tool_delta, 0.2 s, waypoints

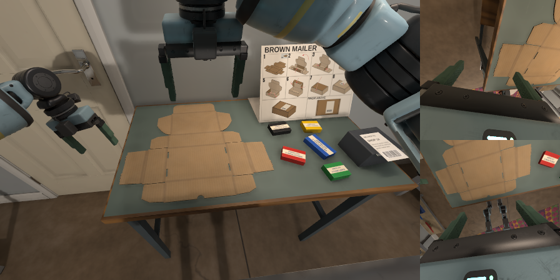R -11 180 296, 0 100 0, 99 0 11, 110. L -357 411 361, 28 96 -10, 96 -27 7, 110. Base. Head -6 47. Camera 504, 0 73 68, 100 0 0

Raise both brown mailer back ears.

R500500500500500500500 L523533508510501498500 B500500500
